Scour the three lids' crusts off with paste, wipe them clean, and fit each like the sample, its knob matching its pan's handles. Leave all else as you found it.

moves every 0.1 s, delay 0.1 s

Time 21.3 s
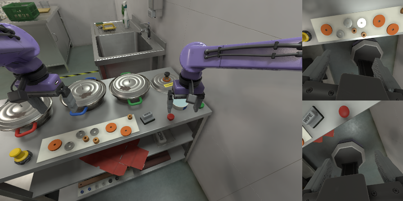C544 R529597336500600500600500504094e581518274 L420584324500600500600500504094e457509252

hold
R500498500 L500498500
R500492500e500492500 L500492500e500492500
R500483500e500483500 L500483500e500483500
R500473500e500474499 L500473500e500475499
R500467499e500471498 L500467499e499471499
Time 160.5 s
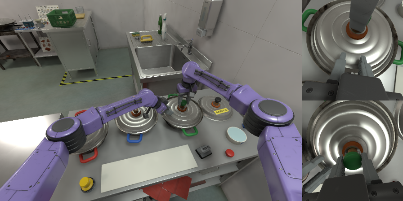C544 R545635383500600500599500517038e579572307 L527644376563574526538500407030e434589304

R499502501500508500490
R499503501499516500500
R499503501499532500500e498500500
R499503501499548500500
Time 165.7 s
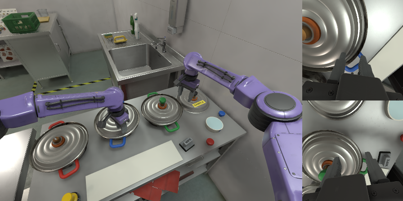C544 R546625383500600500573500431054e576565307 L462641342500600500573500432030e398560290

L501500500 B500500417
B500500415
B500500415
B500500417
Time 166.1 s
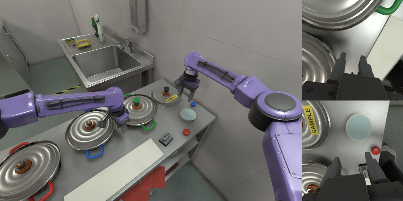C544 R546625383500600500573500431054e576565308 L462641342500600500573500432030e397559289

R500499499 B500500421
B500500427
B500500434
R499500500 L499500499 B500500443
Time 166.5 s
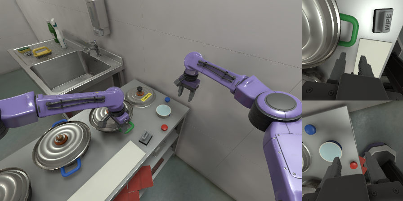C544 R546625382499600500573500431054e577565307 L462641342500600500573500432030e398560290

B500500453
R498500500 B500500465
L498500499 B500500477
hold
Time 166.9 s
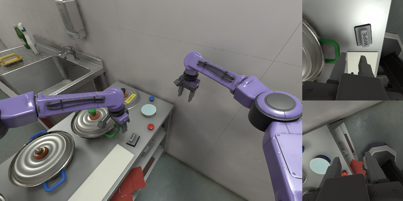C544 R545625383499600500573500431054e578565306 L462641342500600500573500432030e399559292

R497499500
L498500500
hold
hold
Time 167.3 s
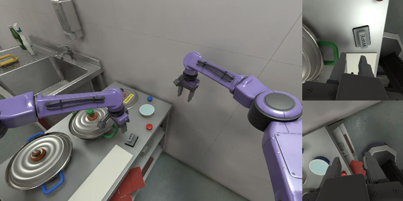C544 R545624383500600500573500431054e579565305 L462641342500600500573500432030e400559292

hold
L512505506500500500504
L523511513500500500510
L536518521
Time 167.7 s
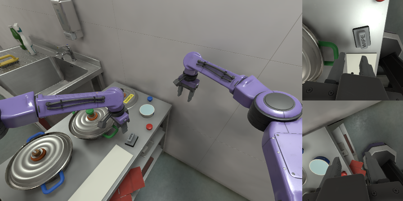C544 R545624383500600500573500431054e578565306 L463641343500600500573500432041e400560293

L545522526500500500506e546518524
L550524528e552524524
L551525529500500500506
L551525529
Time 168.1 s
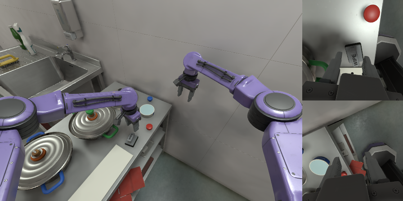C544 R545624383500600500573500431054e578565305 L476648351499600499573500432053e413564299

L550525529501500499504
L546522526
L540519522
L527513515
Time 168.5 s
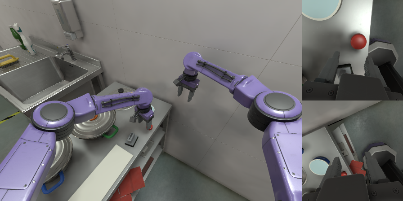C544 R545624383500600500573500431054e578565305 L491655359500600499573499432056e432573304

hold
hold
hold
hold
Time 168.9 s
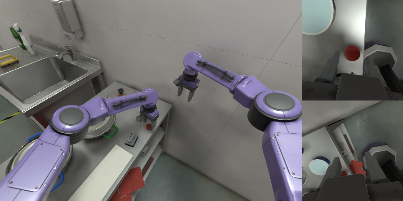C544 R545624383500600500573500431054e578565306 L496658362500600500573500432056e441577304

hold
L500511500
L500521500e504515499
L499526500e505519499
L500523500
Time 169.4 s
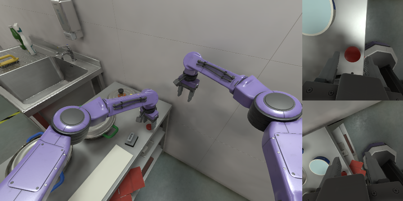C544 R545624383500600500573500431054e578565306 L496660362500600500573500432056e441579304

L500516501
L500510500
hold
hold
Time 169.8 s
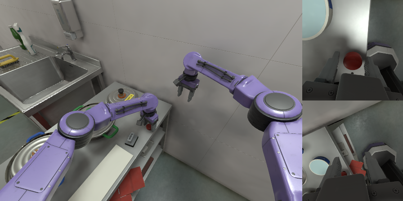C544 R545624383500600500573500431054e578565305 L496666362500600500573500432056e443583304

hold
L500500500500500500460
L500499500500500500460
L500499500500500500460
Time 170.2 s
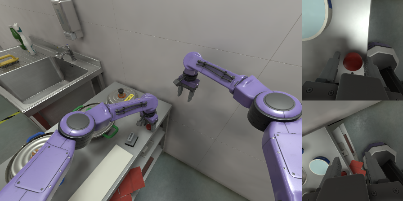C544 R545624383500600500573500431054e578565306 L496667362500600500573500432039e443583304

hold
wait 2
L500497500
L500483500
L500466500
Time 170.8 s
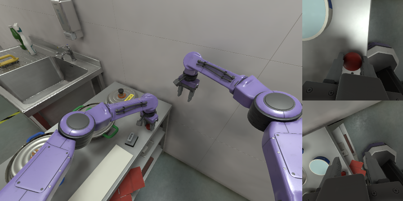C544 R545624383500600500573500431054e578565306 L496666362500600500573500432038e443583304

L500447500
L500436499e487465501
L500429499e488463499
L500429499e492464498
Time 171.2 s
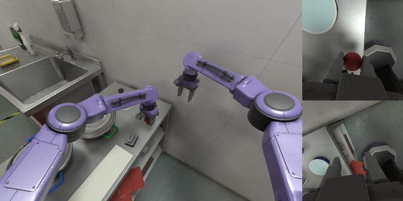C544 R545624383500600500573500431054e578565306 L496651362500600500573500432038e440575304

L499433500e495467497
L500442500e497473496
L500461499
L500478499
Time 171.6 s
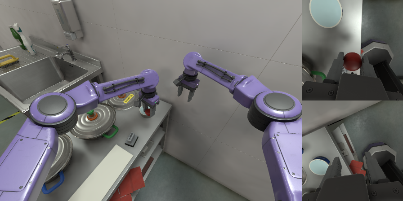C544 R545624383500600500573500431054e578565306 L496631363500600500573500432038e437564304

hold
L500498500
hold
hold
B500500502
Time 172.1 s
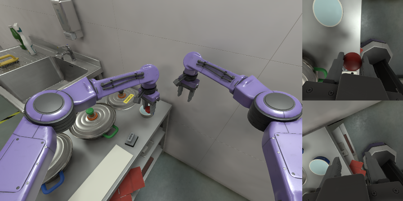C544 R545624383500600500573500431054e578565305 L496627362500600500573500432038e437562303

B500500509
B500500519
B500500530
R497500500 L497500500500499500500 B500500540
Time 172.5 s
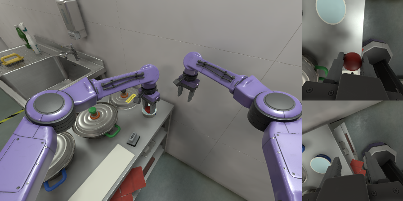C544 R545624383499600500573500431054e579565305 L496627362500600500573500432038e437562304

B500500549
R497500500 B500500558
B500500565
L499500500 B500500572
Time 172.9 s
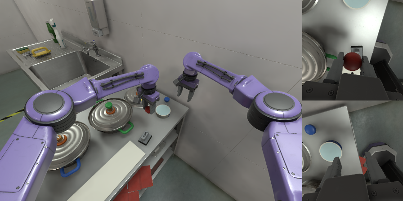C544 R545625383499600500573500431054e580565304 L495627362500600500574500432038e439562304

R499499500 B500500578
R499499500 L498500500 B500500582
B500500585
R499499500 B500500587
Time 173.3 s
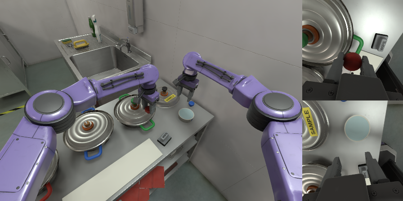C544 R544625383500600500573500431054e580565303 L495628362500600500574500432038e439562305

B500500588
L500499499 B500500587
B500500585
B500500582
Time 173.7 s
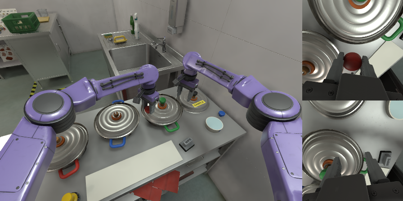C544 R544624383500600500573500431054e580565303 L495628362500600500573500432038e439562305

B500500578
B500500572
B500500565
R501500499 B500500557
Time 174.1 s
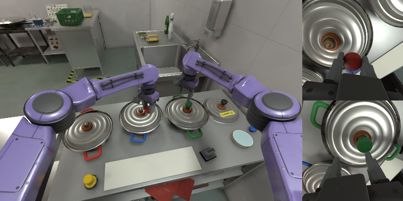C544 R544624383500600500573500431054e580565304 L495627362500600500574500432038e439562304

B500500549
R502500499 L502500500 B500500540
B500500530
B500500519
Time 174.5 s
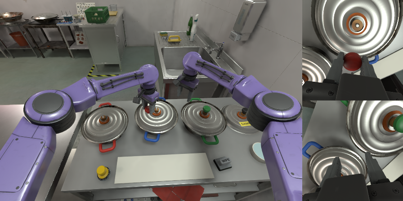C544 R545624383500600500573500431054e579565305 L495627362500600500574500432038e438562304

R502500499 L502500499
R503500499 L502499499
hold
L501499500
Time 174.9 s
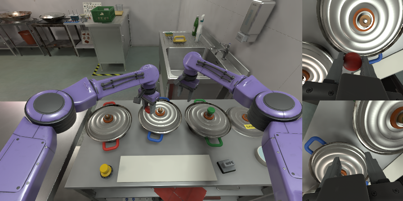C544 R545624383500600500573500431054e578565306 L496628362500600500573500432038e437562303

hold
hold
hold
hold
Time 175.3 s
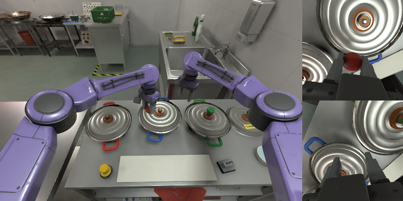C544 R545624383500600500573500431054e578565305 L496627362500600500574500432038e437562303

R516500493500501500500 L489500500500486500500
R533501486500502500500 L476501500500472500500
R551502479500504500500 L462501500500456500500e471486496
R560502474500504500500 L456501499500448500500e467484494
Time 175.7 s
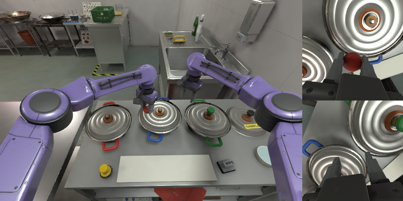C544 R551625380500600500572500431054e582564304 L492628363500600500583500445038e436561303

R566502472500505500500e557499469 L452501499500443500500e466483492
R568502471500504500500e554502466 L451502499500441500500e468482490
R568502471500505500500e550504465 L450502499500440500500e470483489
R568503471499504500500e544505465 L450502499499439500500
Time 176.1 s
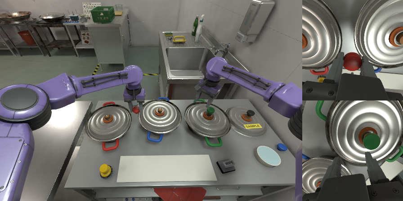C544 R571626372500600501569501427054e600563295 L477628363500600500600500502038e425556301

R568504471499505500500e540505463 L450502499499439500500
R568507471499505500500e536506463 L449502500500440500500
R567511471500505500500e533510464 L450502500500440500500
R566516472500505500500e529512465 L450502500500440500500
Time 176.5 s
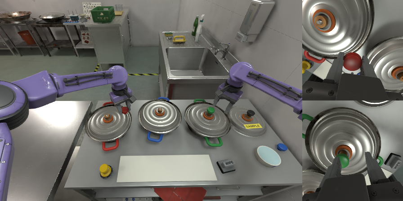C544 R592627363499600500565500424054e613565284 L462629363500600500578500563038e417550297

R565520473500504500500e525514467 L450502500500440500500
R564523473499504500500 L450502499500441500500
R564525473499504499500 L454502500500445500500
R564526472500505499500 L460502500500453500500
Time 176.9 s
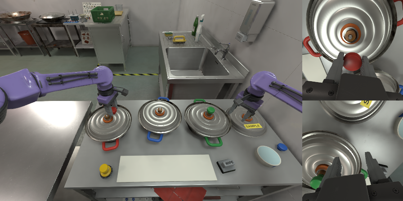C544 R612633355499600500561501421054e622568273 L446630363500600500525500597038e411546293

R564527473500505499500 L473501500500468500500
R564526473500505500500
R564526473500505500500 L495500499500493501500
R565526473500505500500
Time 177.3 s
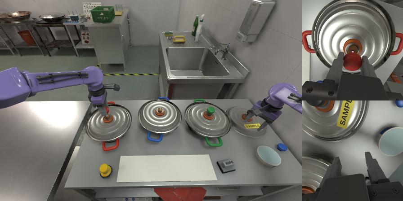C544 R632641346500600500557500418054e626572264 L438630363500600500490500599038e408543291

R564526473500505499500 L500500500
R564526473500505499500
R564526473500504499500
R563525473500504499500
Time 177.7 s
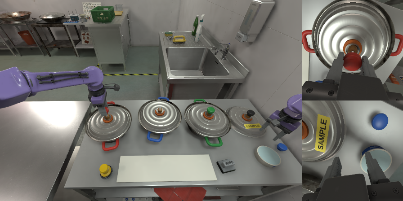C544 R652649338499600500552500415054e628575260 L437630363500600500489500599038e409543291

R559523475500504499500
R550520479500504499500
R534513486
hold
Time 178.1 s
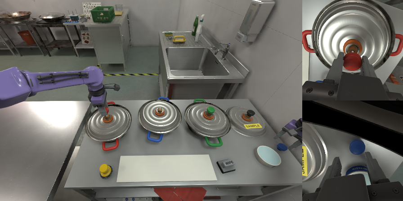C544 R670657330500600500549500413054e627577262 L437630363500600500489500599038e409543291

R507502498
hold
hold
hold
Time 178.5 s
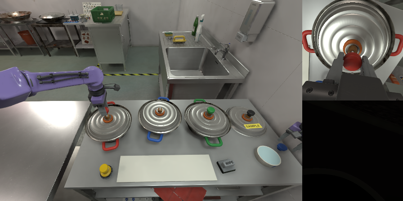C544 R673658329500600500548500412054e627578263 L438630363500600500489500599038e409543291

R500511500 L500503500
R500521500e496511507 L500507499
R500526500 L500510499
R501524501 L500510500e498506503
R500517501 L500509500
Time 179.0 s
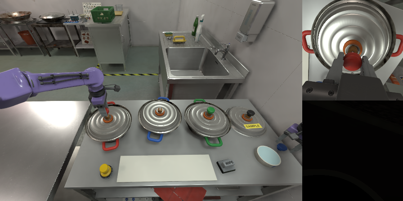C544 R673663329500600500548500412054e626580265 L438632363500600500489500599038e409544291

R500510500501500500460 L500507500500501499500
R499504500501500500460 L500506500500508499500
R500500500500500500460 L500505500500518500500
R500500500 L500503500500536500500
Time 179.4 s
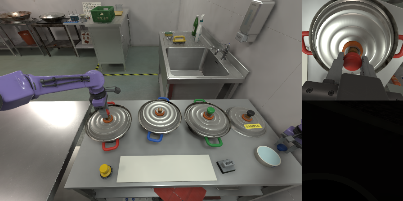C544 R673667329500600500548500412039e625582267 L438635362500600500490500600038e408546292

R499498500500499500500 L500503500501553500500e487514500
R494486502500496500500 L500503500500565500500
R487472504500490500500 L500503500500571500500e483520499
R473465508500476500500 L500503500500574500500
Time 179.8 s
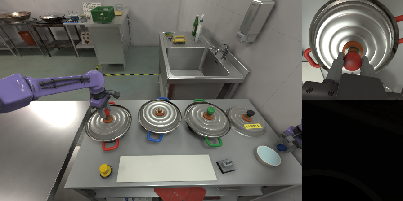C544 R673666329500600500549500413038e625582266 L437634363500600500536500593038e405548292

R459466511500462500500 L500503500500574499500
R448471514500451500500 L500503499500575499500e486519499
R442474516500446500500 L500503499500574499500
R440475517499444500500 L500503499500575500500e488519499
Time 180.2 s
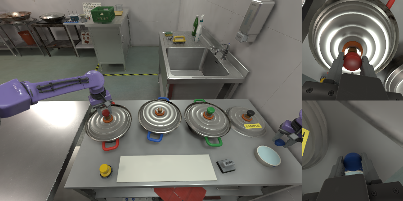C544 R662656332500600500574500433038e628577259 L438635363499600500591500541038e401554292

R439475516499443500500 L500503499500575500500
R439475517499443500500 L499503499500575500500e491518500
R439476517500444501500 L499503499499574500500
R439476517500444501500 L499503499499574500500e492519499
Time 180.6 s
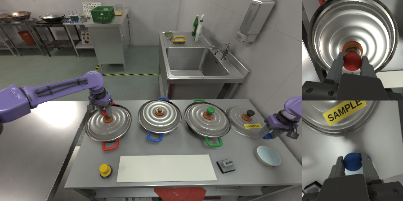C544 R644648338501600500599499488038e629576257 L438635363500600501593500463038e398559291

R439476517500444501500 L499502499499574500500
R438476517500444500500 L499502499500575500500
R439476517500444500500 L499502500500575500500e495517500
R439476516500444500500e492495521 L499502500500575500500
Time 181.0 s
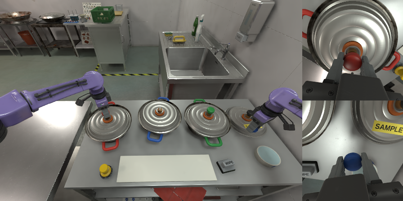C544 R625641343500600500588500547038e628574260 L438635363500600500539500408038e396564291

R439476516500443500500e490495524 L499502500500574500500
R439476516500444500500e488495526 L499502500500574500500
R438476517500444500500e485493530 L499502500500574500500
R438476518500446500500e483491530 L499502500500575500500
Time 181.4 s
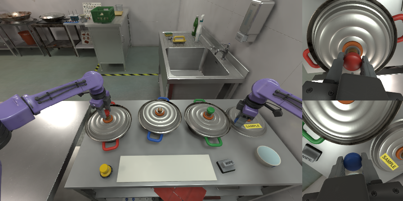C544 R606633348500600500545500589038e625572267 L438635363500600500462500408038e395569291

R437476518500447500500e480493533 L499502500500575500500
R441479516500447500500 L499502501500575500500
R445483515500446500500 L499502501500574500500
R447490514500446500500 L499502501501574500500
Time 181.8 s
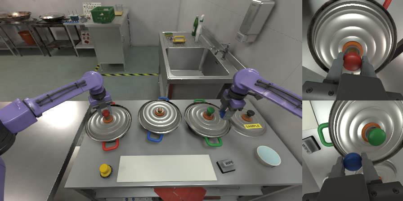C544 R587626354500600500489500599038e620569276 L438635363500600500407500463038e394573291

R446497515500446500500 L499502501501574500500
R442503517500447500500e471505532 L500502501501575500500e499516499
R437506518500447500500e467508533 L500502501500572500500
R435507519500446500500e461510536 L500501500500560500500
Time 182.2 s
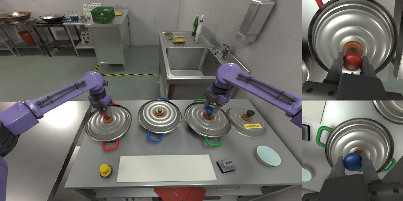C544 R570624358500600500436500576038e612569286 L438635363500600500408500540038e394576291

R434507518500445500500e459510533 L500500500500545500500
R435507518500445501500e456510531 L500499500500527500500
R435507517501444501500e454512529 L500499500500514500500
R435507518501444501500e450513527
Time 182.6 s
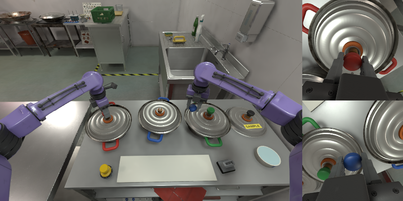C544 R550626364501600499404501528038e600572297 L438635362500600500443500582038e394579291

R435506518501444500500e446514525
R436507518501444500500e441514522
R437507517501444500500e438513519
R442507515501448500500e440512514
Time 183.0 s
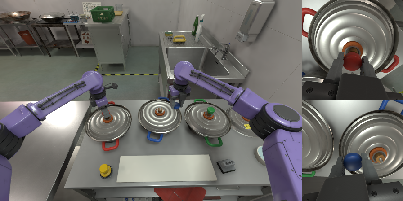C544 R530628370500600499405500468038e583575305 L438635362500600500447500585038e394579291

R449505513501455500500
R465504509500470501500
R481502505500483501500
hold
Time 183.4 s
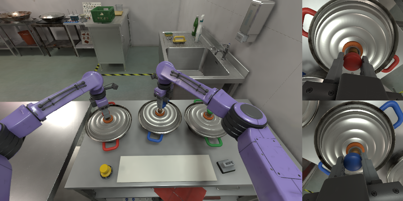C544 R513630374500600500433500426038e565579308 L438635362500600500447500585038e394580291

R500500501501498500500
hold
hold
hold
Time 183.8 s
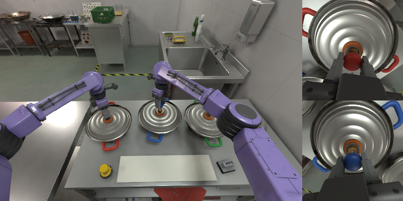C544 R511631375500600500438500422038e563579309 L438635362500600500447500585038e394580291

R501500499 L500499500500499500516
R502502499
R502504499 L500499500500498500500
R501506500 L500500499500497500500
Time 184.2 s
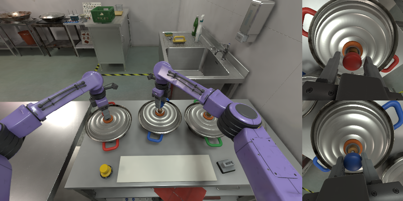C544 R511631374500600500438500422038e564579309 L438635363500600500447500584054e394580291

R500508500 L500501500500492500500
R500509500 L500500500500484500500
R500508500 L500500500500466500500e499496499
R501506500500501500500 L501500500500448500500
